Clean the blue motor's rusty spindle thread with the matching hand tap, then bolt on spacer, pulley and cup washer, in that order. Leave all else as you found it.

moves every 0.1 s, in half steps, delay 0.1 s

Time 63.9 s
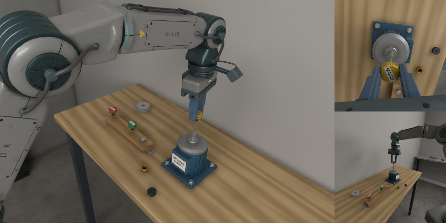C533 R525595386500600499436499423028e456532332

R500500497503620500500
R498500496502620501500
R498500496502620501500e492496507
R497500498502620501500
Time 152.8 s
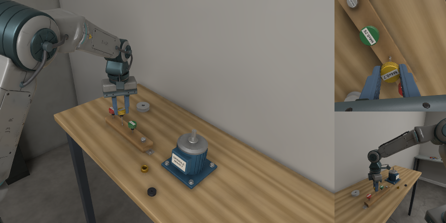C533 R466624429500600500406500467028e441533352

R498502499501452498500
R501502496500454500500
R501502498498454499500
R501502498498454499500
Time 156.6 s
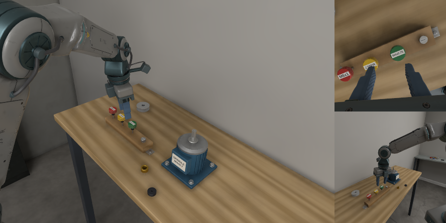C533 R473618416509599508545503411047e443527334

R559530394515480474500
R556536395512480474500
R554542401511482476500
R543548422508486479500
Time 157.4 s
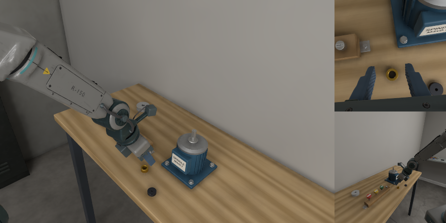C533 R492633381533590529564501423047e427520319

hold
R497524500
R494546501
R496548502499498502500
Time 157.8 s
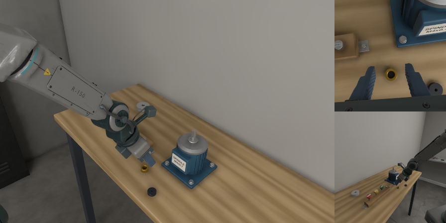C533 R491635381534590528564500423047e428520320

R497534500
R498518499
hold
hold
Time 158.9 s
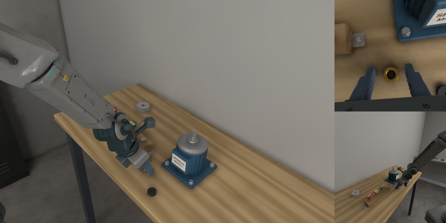C533 R491643381534590528565500424047e434522323

R500500500500500500460
R500500500500500500460
R500500500500500500464
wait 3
R500474500500502500500
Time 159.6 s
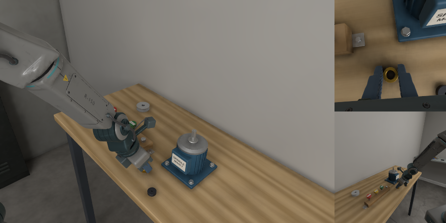C533 R491643381534590528565500424023e434522323

R506446499500506500500
R515416496500510500500
R526400502500512500500
R541398505500514500500
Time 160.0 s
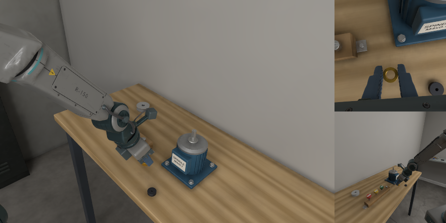C533 R493632381535590527561500421023e427520319

R557404510500516500500
R576416512500518500500
R586428512500518500500
R593440512500516500500e573514492
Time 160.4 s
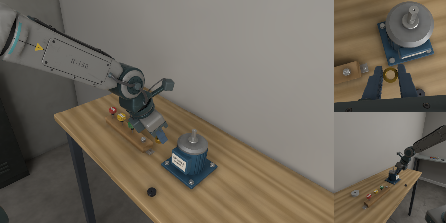C533 R504612383537590523552500415023e423520319

R595452513501514498500e582518494
R580478510501512498500
R556502509501508498500
R528508506
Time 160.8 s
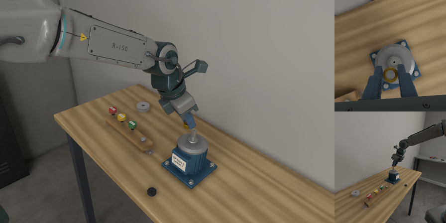C533 R523602385539590519543500410023e438523318

hold
hold
hold
hold
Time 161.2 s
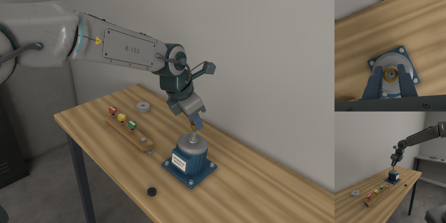C533 R527603386540590518541500409023e442524318

hold
R497500500
hold
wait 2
R500520497
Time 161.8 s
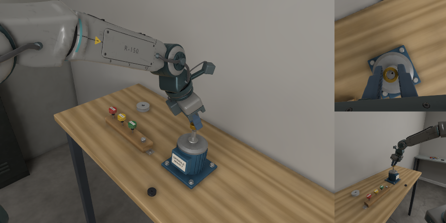C533 R526603386540590518541500409023e442524318

R501538496
R502544497
R498542499
R497540498
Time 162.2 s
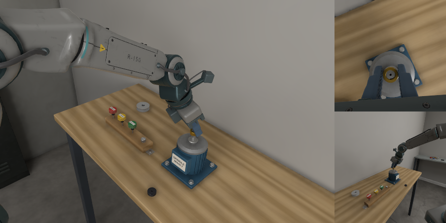C533 R527610386541589519541500409023e443525319

R497530498
R497516498
hold
hold
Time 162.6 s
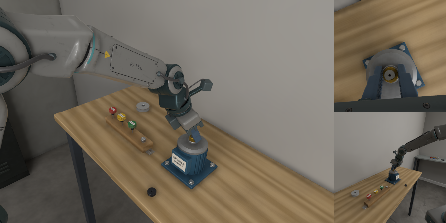C533 R527614386541589519541500409023e445525319

R497508498499500502515
hold
hold
hold
hold
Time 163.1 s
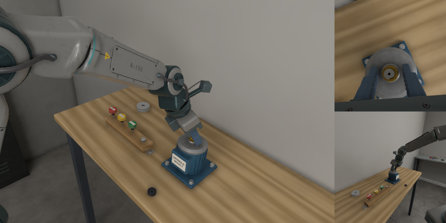C533 R526615385540590518541500409038e446526319

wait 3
R502498501
R503498500
hold
hold
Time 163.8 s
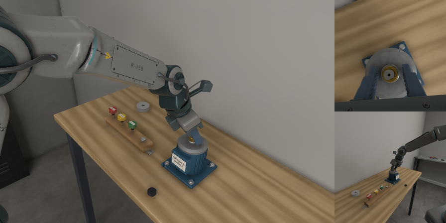C533 R527615385540590518541500409038e446526319

hold
R500480500
R499458502
R495436506500498500500
R489430522499494502500
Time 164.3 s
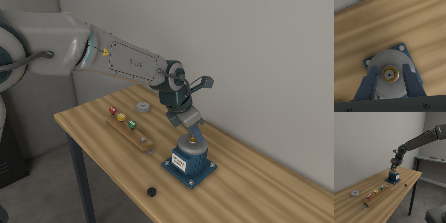C533 R527611385540590518541500409038e444525319

R471452556500488503500
R454486588502482501540
R445514604502478501500
R444526605503474500500
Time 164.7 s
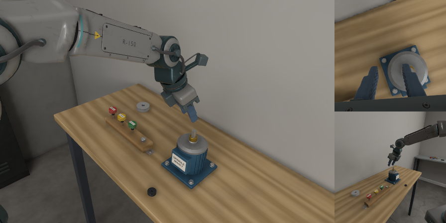C533 R521601396538590522549501413042e443525321

R446536602503474500500e536520532
R445542601501474498500e540524537
R446544602504472498500
R445544601504472498500
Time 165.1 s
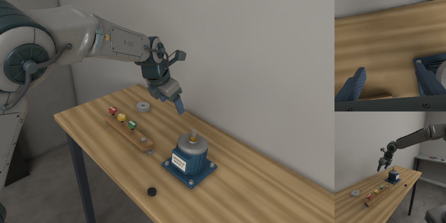C533 R510608418533590529564501424078e450529328

R447544598505472496500
R447544598505474496500
R447544598505474496500
R446544599505476496500
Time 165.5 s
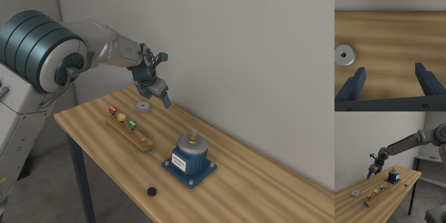C533 R498618440528588538579501438078e456535340

R447546598505478496500
R450544595504480495500
R459536579504484495500
R469526559504488498500
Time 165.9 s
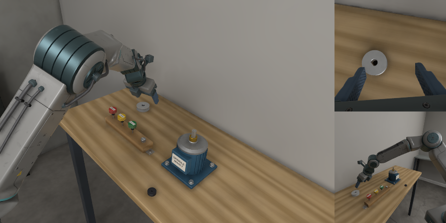C533 R487628461524586545588501453078e460544355

R483512530
R496504509501498498500
hold
hold
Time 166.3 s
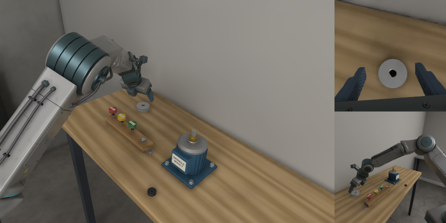C533 R483631469522585547591500458078e460548361

R503506500496532522500
R504510501492566544500
R503514502487582550500
R503514500486588549500
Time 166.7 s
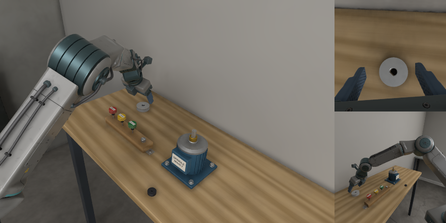C533 R484632469519589540577511438078e460550364

R502512497482592544500
R502514497480594540500
R501514496478596533500e493556557
R499516494475594526500
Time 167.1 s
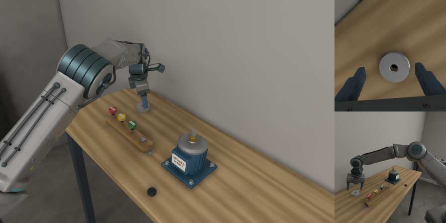C533 R484635469509598519515517403078e458559375

R499524494480574517500
R498532496486548509500
R500532497492524504500
R500530500
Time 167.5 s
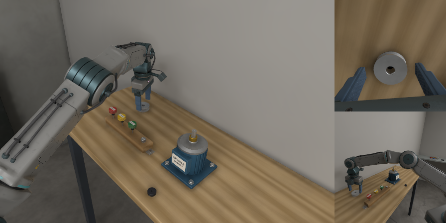C533 R484639468501600501461501408078e456570384

R500520500
R501508498500500500500
hold
R500498500
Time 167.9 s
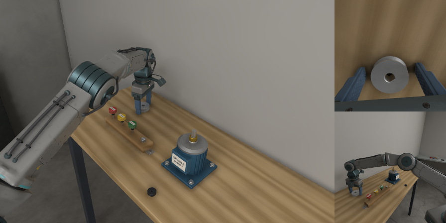C533 R484644468500600500457500410078e457572386

hold
R496500502
R494500505500500500460
R495500504500500500460
R499500502500500500460
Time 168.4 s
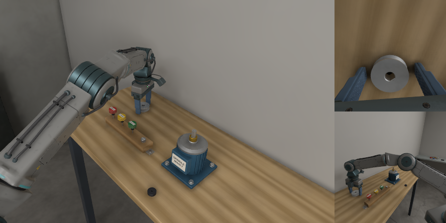C533 R483644468500600500457500410061e456573386

R500500500500500500490
R500500500500500500490
R500500500500500500490
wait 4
R501468496500496500500
R506434489500492500500
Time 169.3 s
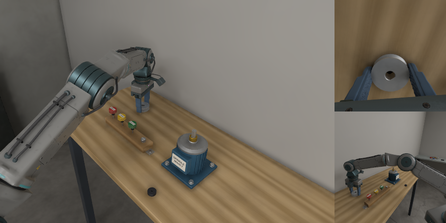C533 R483644468500600500457500410055e456573386

R517406468501486498500
R529404444500482500500
R541412421500480500500
R546426407500478500500
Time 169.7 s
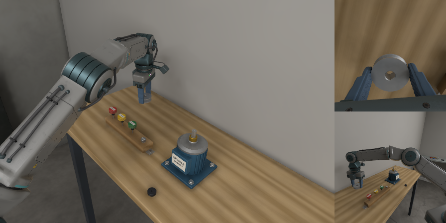C533 R486627462500600500466500406055e457563379

R550442400500476500500
R552452397498474499500
R554460393498474499500
R556464392498474499500e513458415
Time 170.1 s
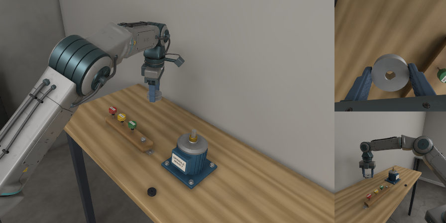C533 R497614441500600500483500401055e460548361

R558468389498474499500
R558470389498474499500
R557472390498474499500
R557474390499476502500
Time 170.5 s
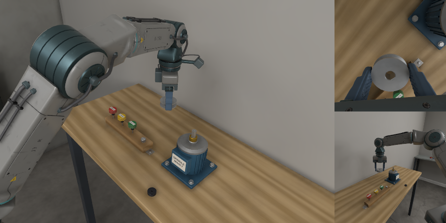C533 R509607417501600500502500400055e462540344

R558480389499478502500
R556486392498480499500
R544500411498484499500
R532512437498488499500
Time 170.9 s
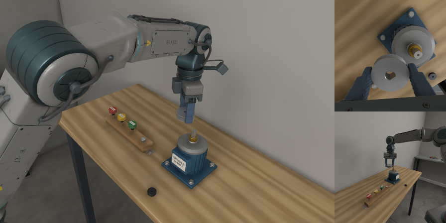C533 R521602394500600500519500402055e461535330

R518512466
hold
R500500500500500500500
hold
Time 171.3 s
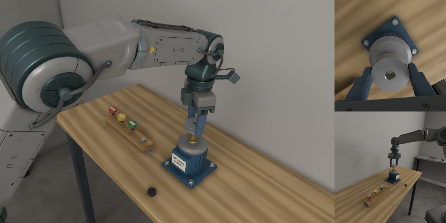C533 R525604385500600500524500403055e461535326

R500502500
R499512502
R499522502
R500522500
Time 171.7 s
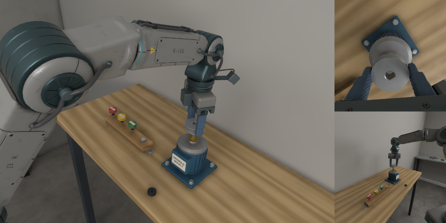C533 R525605385500600500525500403055e462535326

R500514500
R498508499
hold
hold
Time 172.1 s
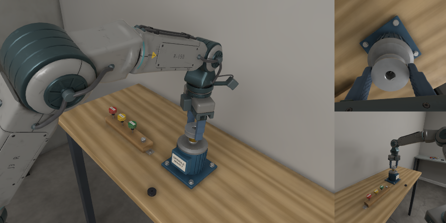C533 R525609385500600500524500403055e462535326

hold
R498510499
R498518499
R497520500
R498514499
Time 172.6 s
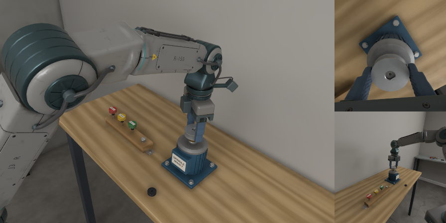C533 R525611385500600500524500403055e463535326

R497510500
hold
hold
R498506499500500500514
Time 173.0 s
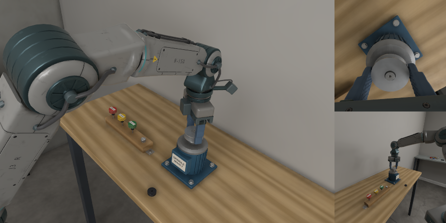C533 R525612385500600500524500403055e463536326

hold
hold
hold
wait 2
R500478500
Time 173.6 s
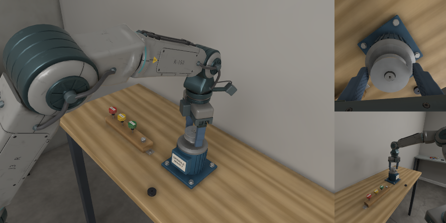C533 R525613385500600500524500403069e463536326

R497456498
R479442482502498491500
R459448462505498484500
R439486442507498478500
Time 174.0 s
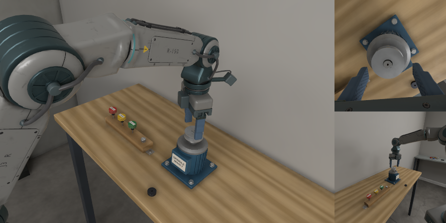C533 R522604383504600501525500403069e459533324

R430536433507498473478
R430566433506498472500
R433574435507498470500
R440586443507498473500
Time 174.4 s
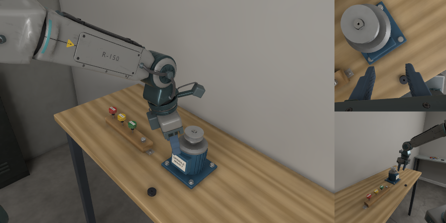C533 R508612369524597507526500403047e432521318

R449592452506498475500
R467586468506498479500
R482570484505498486500
R492542497502498494500
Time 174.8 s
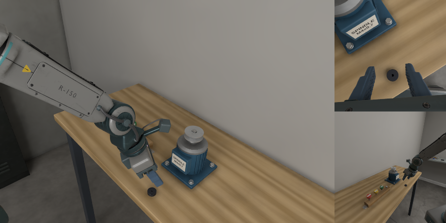C533 R499630360541591511527500404047e418519318

hold
R500502500500500500500
R500500500
hold
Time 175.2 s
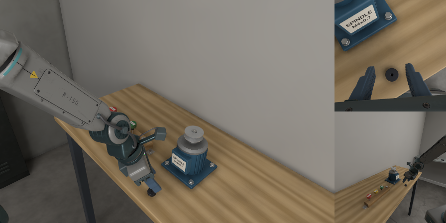C533 R498634359542590512528500404047e421519318

R500502500
R498522499
R495542496
R496544499
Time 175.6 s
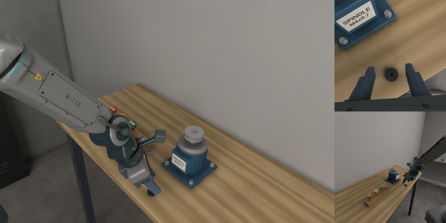C533 R498637359542590512528500404047e423520318

R497532500502500501500e534506501
R497516500
hold
R499500502
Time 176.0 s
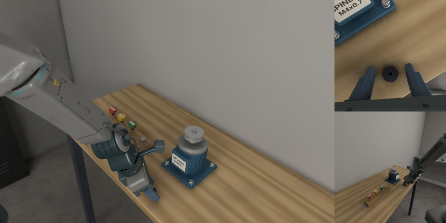C533 R498643359542590512528500404047e430521318

hold
hold
R500500500500500500460
R500500500500500500460
R500500500500500500460
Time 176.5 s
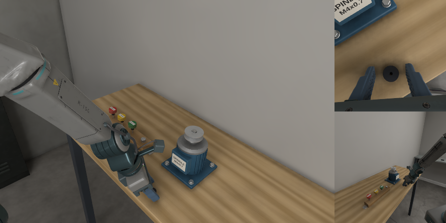C533 R498643359542590512528500404047e430521319

R500498500500500500475
hold
hold
hold
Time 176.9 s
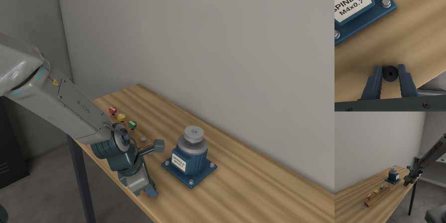C533 R498642359542590512528500404024e430521318

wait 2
R503470500
R504442498498498499500
R506426499
R508424503498496499500
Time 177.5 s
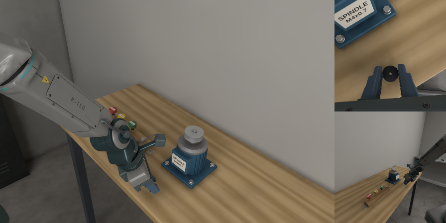C533 R498636359542590512528500404024e424520317

R510422507498494499500
R518410519500492500500
R531400533500492500500
R550408550500492500500
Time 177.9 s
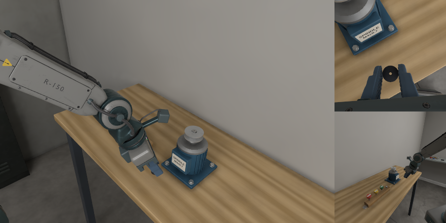C533 R500619361542590514532500405024e410519319

R566426562500492500500
R579454574500492500500
R586478579503492500500e630518487
R573496572503494500500
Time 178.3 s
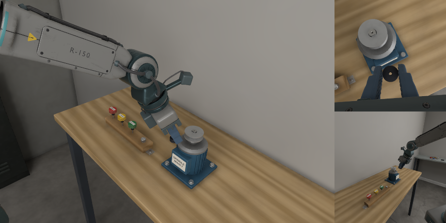C533 R513603374540590516538500407024e422520318

R559504554501496498500
R532506534
R512504514
hold
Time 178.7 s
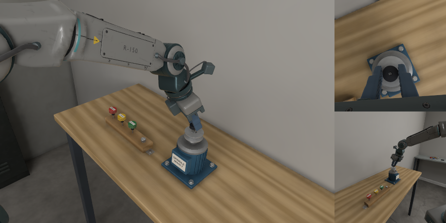C533 R526603386540590518541500409024e442524318

hold
hold
hold
R498512496
